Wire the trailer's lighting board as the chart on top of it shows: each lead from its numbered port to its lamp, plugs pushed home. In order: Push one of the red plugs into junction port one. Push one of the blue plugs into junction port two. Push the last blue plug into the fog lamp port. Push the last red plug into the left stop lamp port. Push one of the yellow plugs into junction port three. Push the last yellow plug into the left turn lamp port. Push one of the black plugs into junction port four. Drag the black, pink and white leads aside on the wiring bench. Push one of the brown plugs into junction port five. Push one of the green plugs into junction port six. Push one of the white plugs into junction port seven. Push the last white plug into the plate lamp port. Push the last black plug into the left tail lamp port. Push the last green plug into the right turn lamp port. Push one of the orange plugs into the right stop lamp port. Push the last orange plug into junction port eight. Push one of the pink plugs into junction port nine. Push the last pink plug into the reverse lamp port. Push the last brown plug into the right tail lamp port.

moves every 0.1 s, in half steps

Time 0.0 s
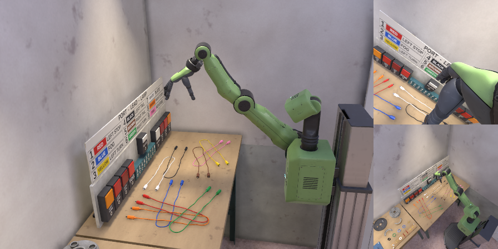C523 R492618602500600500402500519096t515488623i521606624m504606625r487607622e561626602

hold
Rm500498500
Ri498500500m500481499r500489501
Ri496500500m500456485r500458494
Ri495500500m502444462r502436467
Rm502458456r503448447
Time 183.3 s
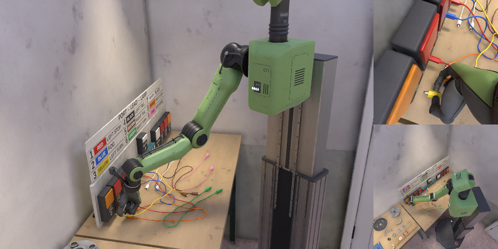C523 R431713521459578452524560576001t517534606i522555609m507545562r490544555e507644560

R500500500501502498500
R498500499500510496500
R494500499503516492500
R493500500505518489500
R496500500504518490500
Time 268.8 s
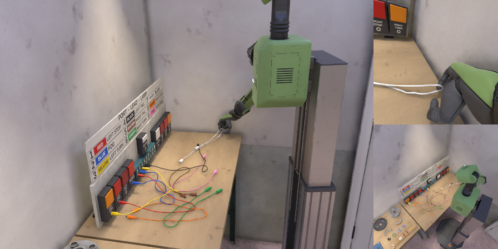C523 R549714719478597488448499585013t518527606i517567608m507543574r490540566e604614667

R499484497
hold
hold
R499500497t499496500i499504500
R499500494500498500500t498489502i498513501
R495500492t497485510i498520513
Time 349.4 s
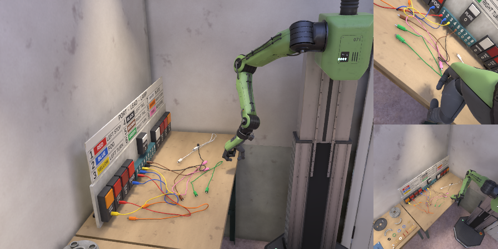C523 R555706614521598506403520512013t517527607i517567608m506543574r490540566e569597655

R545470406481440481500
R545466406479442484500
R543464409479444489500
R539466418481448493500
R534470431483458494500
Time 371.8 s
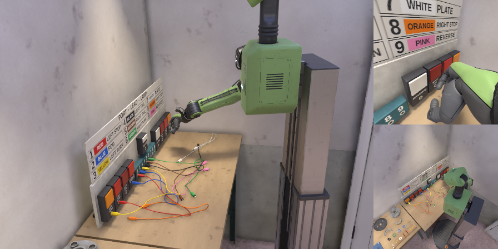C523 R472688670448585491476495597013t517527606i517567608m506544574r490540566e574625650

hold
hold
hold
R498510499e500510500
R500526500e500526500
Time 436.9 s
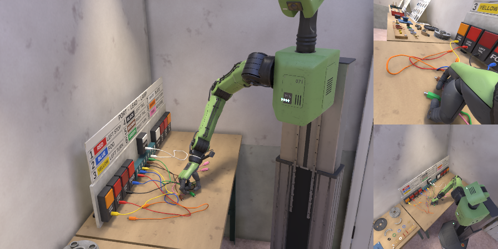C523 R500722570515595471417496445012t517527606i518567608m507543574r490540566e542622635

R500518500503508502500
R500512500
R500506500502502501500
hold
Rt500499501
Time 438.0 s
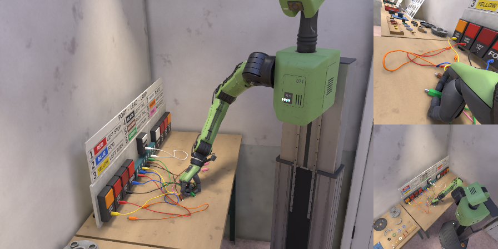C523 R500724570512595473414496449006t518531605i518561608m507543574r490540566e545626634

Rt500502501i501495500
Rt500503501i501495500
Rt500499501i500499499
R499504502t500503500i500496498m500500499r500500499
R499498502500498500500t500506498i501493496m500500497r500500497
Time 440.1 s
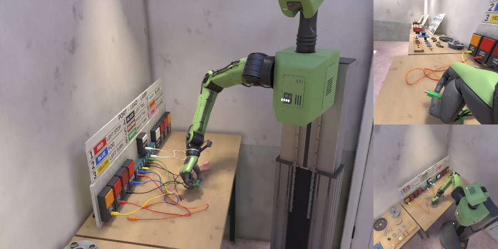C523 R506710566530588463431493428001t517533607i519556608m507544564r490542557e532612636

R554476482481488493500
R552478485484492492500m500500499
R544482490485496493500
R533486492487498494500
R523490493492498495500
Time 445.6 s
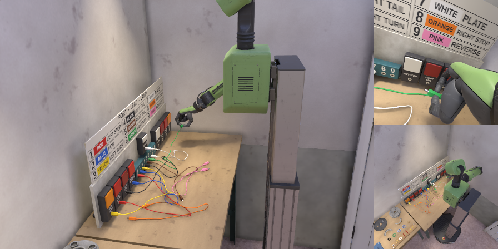C523 R488689690472595488417482553001t518534607i519556609m507545563r490543556e583606689

R489502590510574504500
R494506586507576504500
R498514582502576504500
R502522577496574502500
R501534569492574502500
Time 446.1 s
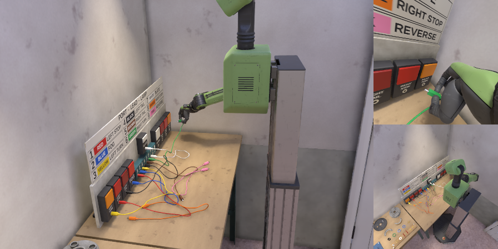C523 R487692713469594511471480594001t518535606i519556609m507545563r490543556e582627679

R502548565486574500500
R498564560481572497500
R491574551477564495500
R478568536479546496500
R467552522482526498500
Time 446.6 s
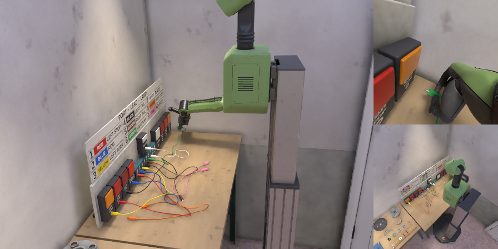C523 R483710726477597508524498597001t518535606i519556609m507545563r490543556e557646667

R466530512488510500500
R472514506494502501500
R486506503t502519489i505479484
Rt501515492i504483487m500500499r500501499
R500498500t500510495i503487491
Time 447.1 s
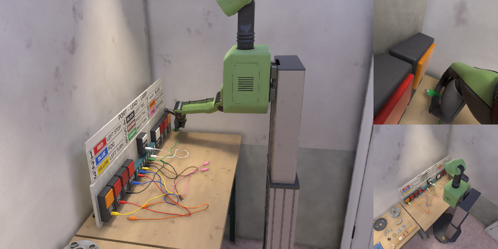C523 R478713728476597504526502596001t518535606i518556609m507545562r490543555e545646665

Rt500509496i503488491
hold
hold
R489498503499494494500
R481496504498490492500
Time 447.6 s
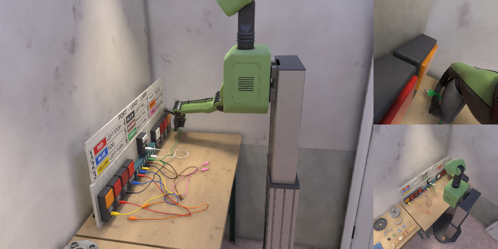C523 R477713728479598503524502597001t518534606i518556609m507545562r490544555e544646665

R480496502497492493500
R486500500
R490500501
R492500502499500502500
R492498502
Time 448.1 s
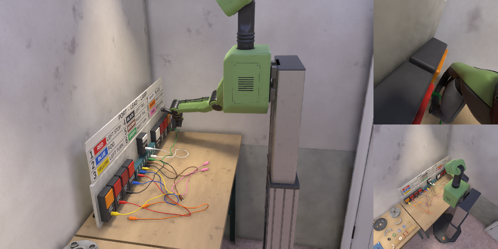C523 R474713728480598501521504598001t517534606i518556609m507545562r490544555e539645664

R490498501
R491498499500500500500t501512494i503486490m500500501r500499501
R493498500t502514493i504484488
R493498500500500500500t502516492i504482487
Rt502518490i504481485
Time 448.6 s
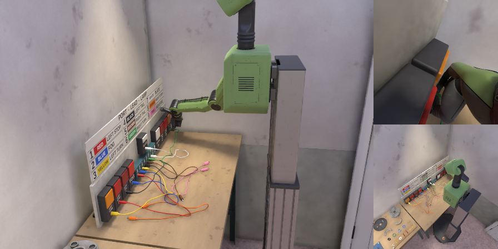C523 R473712729481598500522504598001t517534606i519556609m507545563r490543556e537644664

Rt503520488i505479483
Rt503521487i505478482
hold
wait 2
R491498499
R487498499499500502500
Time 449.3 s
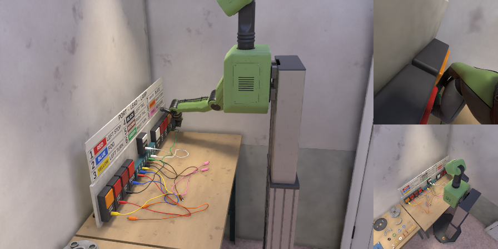C523 R473713729481598500522505597001t517534606i519556609m507545563r490543556e537644664

R484498499
R483496501
R484496499
R486498500500498500500
R487498499
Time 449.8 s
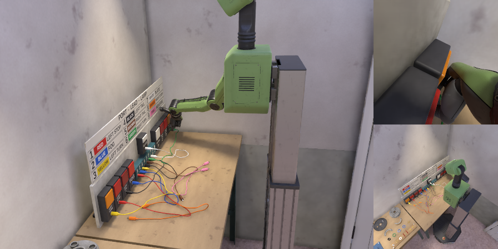C523 R473713729480598499522506597001t516534606i519556609m507545563r490543556e535644664

R487496499
hold
hold
R483494497
R481494497499500502500
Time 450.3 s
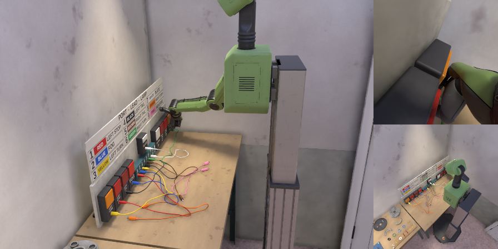C523 R472713729481598499522506597001t516535606i519556609m507545563r490543556e535643664

R476494497
R476494497499498502500
R479494496
R477494495t505521486i505479484
hold
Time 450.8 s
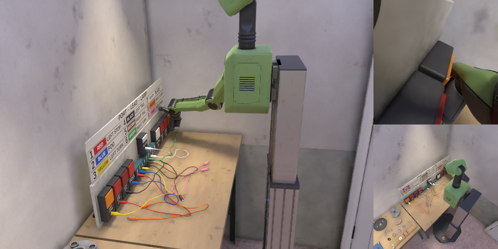C523 R471712729480598498523507597001t515535606i518556609m507545563r490543556e533643664

hold
R489498498t503511494i503488493
R496500500502500501500t500499500i500499500
R498500499501500498500t500498500i500501500
R500498500t500496501i500502500
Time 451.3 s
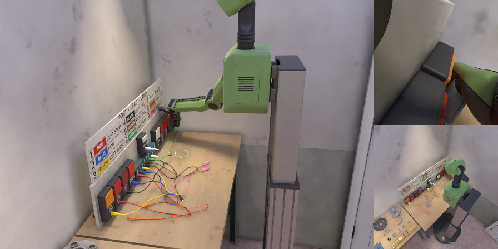C523 R470712729480598498522506597003t515534606i518558609m507545563r490543556e534643664

R508488498504500498500t500495500i500503499
R520468498507500497500t500493500i499509499m500499503r500499502
R532442499512502496500t501496500i499509498m500499507r500499505
R542426493515504495500i499506499m500498507r500499505
R560426483515516495500t502500500i500501500m499499507r500499506
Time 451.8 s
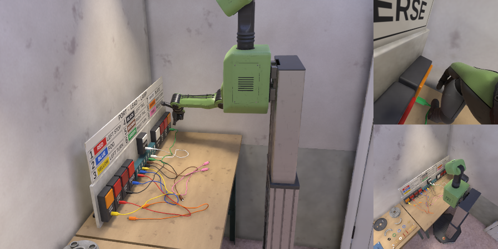C523 R479699728483598509525496597013t516527606i517568607m507543570r490542561e546644667

R574438469510532495500m499500505r500499505
R583468455505548496500i500499500r500499504
R582498448499558497500
R570514452499554497500m500500501
R553516460499544497500r500500501
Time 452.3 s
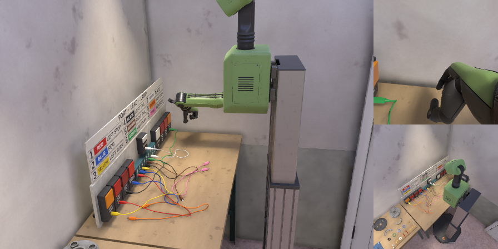C523 R500694717492598518564491576012t517527606i517567608m506543574r490540565e559644668

R531512477499526497500
hold
hold
hold
R500500500
hold
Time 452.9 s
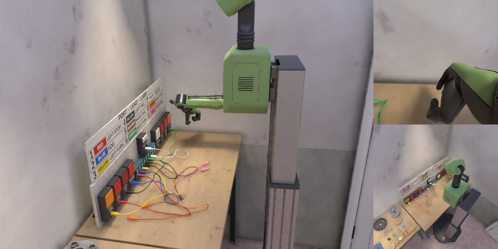C523 R502695715494598518570491571012t517527606i517567608m506543574r490540566e559645667

B498500503
B493500510
B485500522
R501498498 B477499533
B470499544
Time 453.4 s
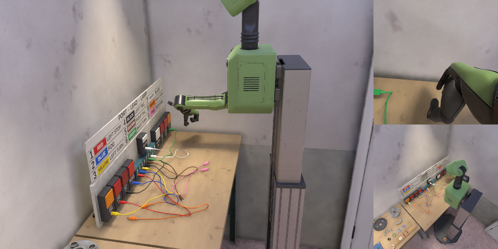C523 R499696710493598518565491575012t517527606i517567608m506543574r490540566e558645665

B464498551
R501498498 B458498560
B454497566
B450497572
R500500500 B448496575
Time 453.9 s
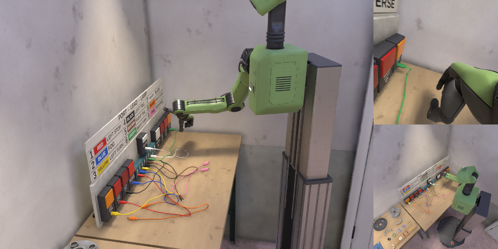C523 R491695688489598515546491589012t517527606i517567608m506543574r490540566e559645659

R500500500 B446496576
B447496575
B448496574
B451497571
B454497564
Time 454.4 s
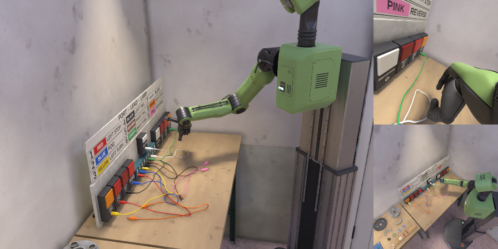C523 R488695660485598512518491598012t517527606i517567608m506543574r490540566e561645652

B459497559
B464498551
R498502499 B471498540
B478499530
R498502499 B486499519
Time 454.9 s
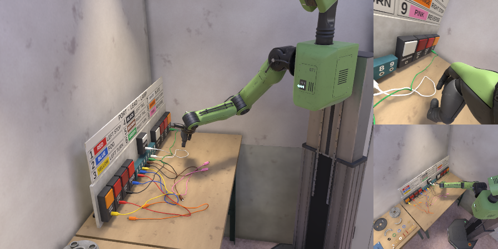C523 R491695643483598509500491600012t517527606i517567608m506543574r490540566e564645648

B494499509
R497502501 B501499509
B506499518
R498500496 B510500532
B514500545
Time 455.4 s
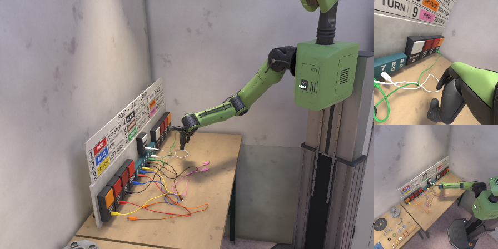C523 R487696634483598508495491599012t517527606i517567608m506543574r490540566e560645643

B517500556
B520501566
R499500497 B522501573
B524501577
B524502579
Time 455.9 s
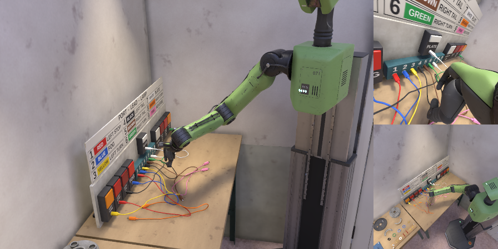C523 R471696589482598503472491595012t517527606i517567608m506543574r490540566e540645614

R501498498 B524502579
B523502575
B521501568
B518501560
B516501550
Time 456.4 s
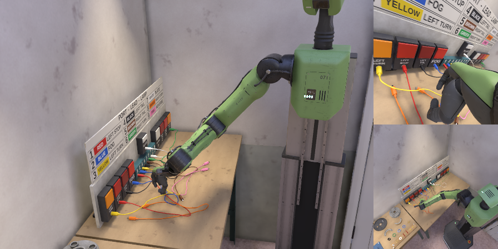C523 R467695536481598499448491585012t517527606i517567608m506543574r490540566e527645579

R501500503 B512501537
R501500503 B507500523
hold
R501500506
hold
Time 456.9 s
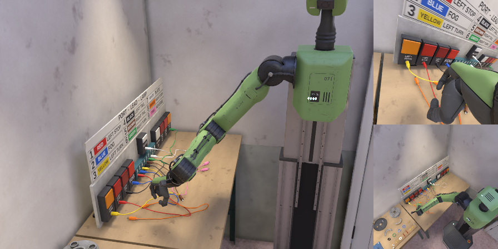C523 R469695520481598498441491580012t517527606i517567608m506543574r490540566e525645568

hold
hold
hold
hold
hold
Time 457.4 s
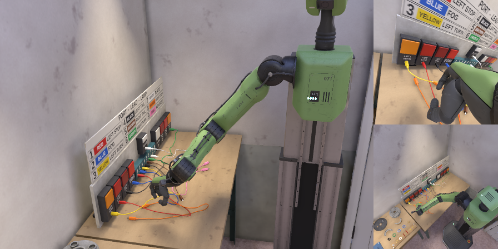C523 R468696521481598497442491581012t517527606i517567608m506543574r490540566e525645568

R506510509497516501500
R513526517496536502500
R518542528497552505500
R522554533499560506500
R524560529499550506500
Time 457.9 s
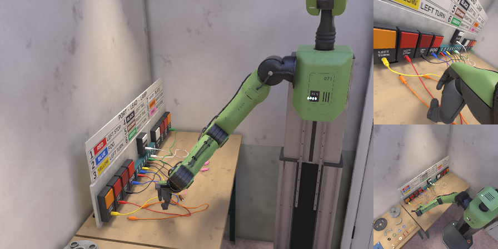C523 R472704527478597502474492596012t517527606i517567608m506543574r490540566e528648563

R521560523498534503500
R515550514499518502500
R507534507498508499500
R503518502
hold
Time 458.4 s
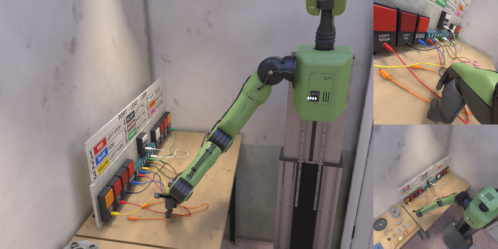C523 R475716530477597505491493599012t517527606i517567608m506543574r490540566e531651559

R500500500500500500500
hold
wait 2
R489504498499500502500t500502500i500499500
R477508495496500502500t500506499i501494498m500500499r500500499
R470516495494500501500t500503500i500497500m500500501r500499500
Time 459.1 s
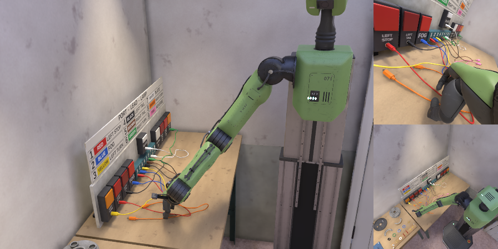C523 R472717530477597503491495599008t517531606i518564607m506543573r490540566e530650557

R469522497496500500500t501504498i501495498m500501500r500500499
R481526497498502496500t501511495i502489495m500500498r500500497
R494526499500502493500t500500501i500499500m500501500r500501500
R503520499500502493500t500504499i501494499m500500499r500500499
R503514499500502496500t499495503i499505503m500500502r500500502
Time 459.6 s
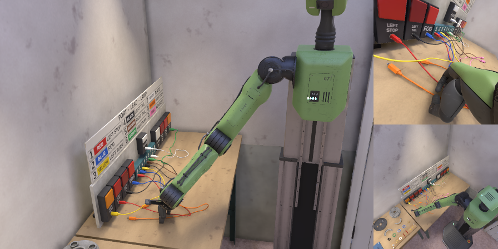C523 R469724529481598502493496600000t518536604i519558606m506544573r490541565e529649550

Ri499503502
R500502500
Rt500498501
hold
Rt500503501i500496500
R500504500501500498500t500504501i500495500
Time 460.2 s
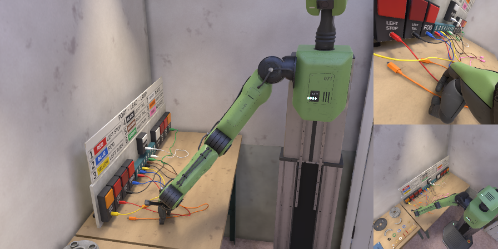C523 R469724529482598502493497600002t517534606i518560608m506543574r490540566e529648549

R500506500i501495500
R501506503501500498500i500495500
Ri500495500
Ri500495500
Rt500502501i501495500
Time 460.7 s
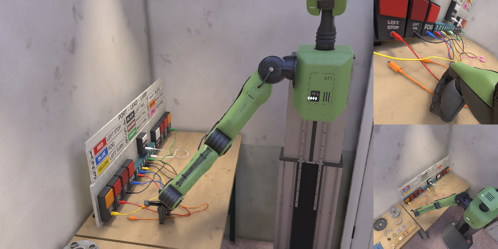C523 R469724529483598502493497600000t517538606i519553608m506543574r490540566e528648547

Ri501495499
Rt500503501i501495499
Rt500504500
Rt500500499i500498499
Rt501504498i501495497m500500499r500500499
R502504504t501507496i501492495m500500497r500500497
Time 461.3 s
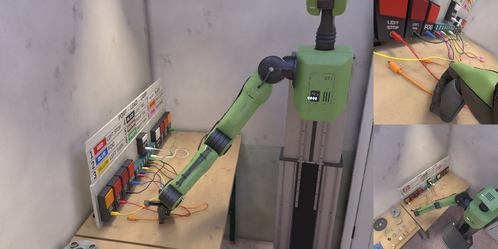C523 R469724529483598502493497600000t518538606i520551608m506543574r490540565e528648548

R503496502502498501500t501509496i502492495
R508486498501494503500m500500497r500500497
R525482487501484498500m500500497r500500497
R544482475501474491500t501506497i502494496m500500497
R557482462497468489500t500504498i501496497m500500497r500500497
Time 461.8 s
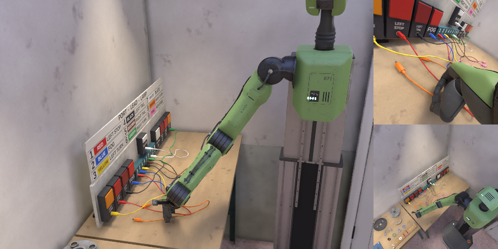C523 R476720525486599500478497598000t518538606i521551608m506543569r490541561e531651554

R564480455493464489500t501505498i501495497m500500497r500501497
R570480456489464491500t500506497i499494496m500500497
R574484461486466491500m500500497r500501498
R577488468485468493500t500507496i501493495r500501498
R581490473486470491500t501508496i502492495m500501498
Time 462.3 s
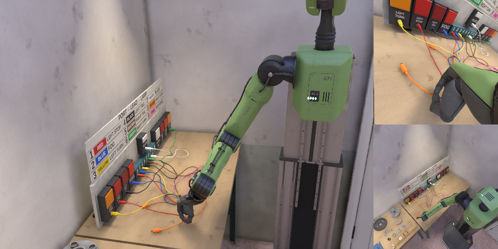C523 R496716514496599486448510585000t518538606i520551608m506543564r490542557e540656566

R583492477488474490500i502492494r500501499
R582494483488480490500
R582506497491484487500m500501499
R580518512497488486500i502492495r500501499
R568526524501492487500t501507496i502493495
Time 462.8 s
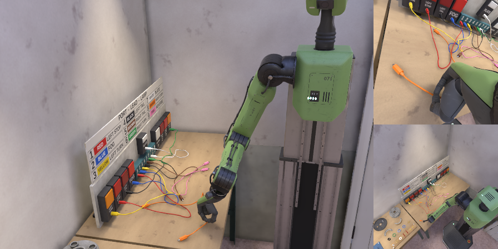C523 R518717514510597479437523574000t517538606i519551608m506545563r490543556e551660575

R554528527505496489500t500504498i501495497
R539524524504498490500i501496497m500500501r500499501
R527518517504498493500
R515510510m500499502r500499502
hold
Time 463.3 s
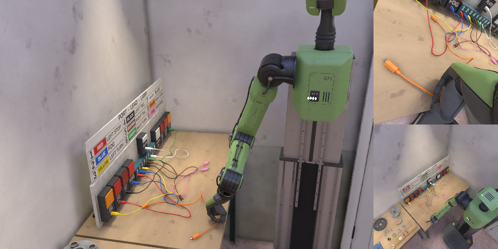C523 R526721519516597482437524574000t517538606i519551608m506544564r490542557e557661579

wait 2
Rt500503498i500497497m500500501r500500501
Rt500497500i499505499m500500502r500499504
Rt500492500i499513499m500500507r500498507
Rt500489501i498515500m500500505r500498507
Rr500499505
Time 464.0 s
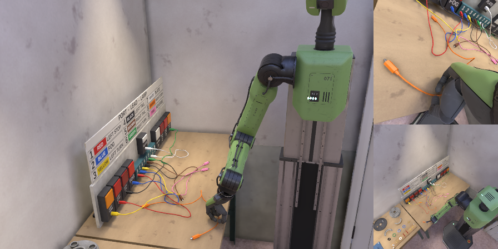C523 R526721519516597482437524574006t517532606i518562607m506544570r490540564e557661579

Rt500496500m500500502
Rm500500504
hold
hold
hold
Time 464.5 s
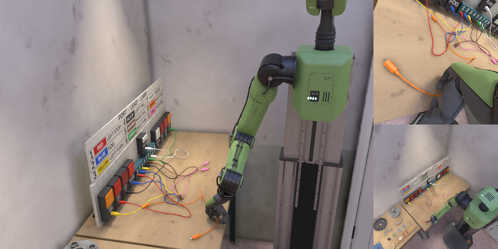C523 R526721519516597482437524574012t517528606i517567608m506544574r490540566e557661579

R500492500
R500478500501500503500
R500466500
R502460501501500503500
R502466501501500503500
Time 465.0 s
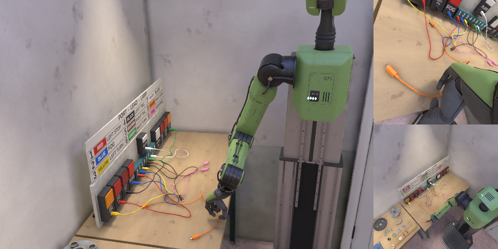C523 R526715519514597482436523574013t517528606i517567608m506544574r490540566e556660580

R499484502
hold
R500500500
hold
R501496498
R501484498e501484498
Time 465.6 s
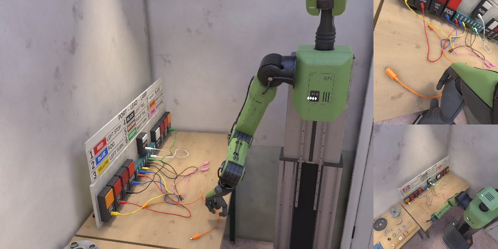C523 R526712519514598483436522574013t517528606i517567608m506544574r490540566e556660580

R500468500e500466500
R500456500e500456500
R499448502e497456501
R500446500e497456501
R500454500e498458499
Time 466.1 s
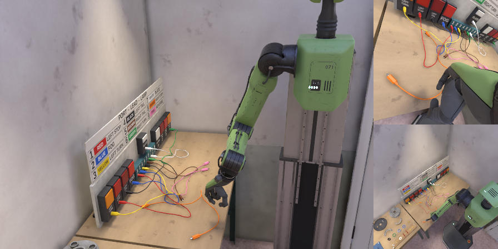C523 R526700519513598483436522574013t517528606i517567608m506544574r490540566e555649580

R500458500e500458500
R500456500e500458500
R500462500e500458500
R500476500e503464499
hold
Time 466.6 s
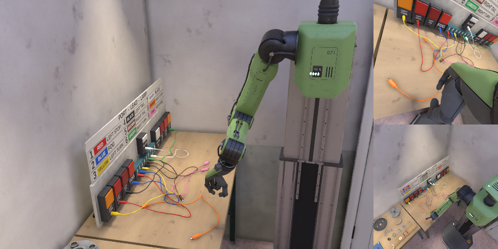C523 R526690519514597482436522574013t517528606i517567608m506544574r490540566e556637580

R500498500
hold
hold
hold
B500500495
